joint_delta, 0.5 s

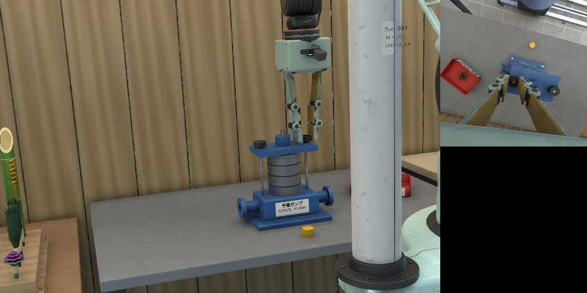R joints 4 43 94 0 43 -10, 860 -61 224, 0 0 -100, -10 99 0, 28. Torso joints 164. Camera -583 512 536, 95 -23 -21, -24 -97 -6

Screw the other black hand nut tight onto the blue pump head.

R500500500500500972490
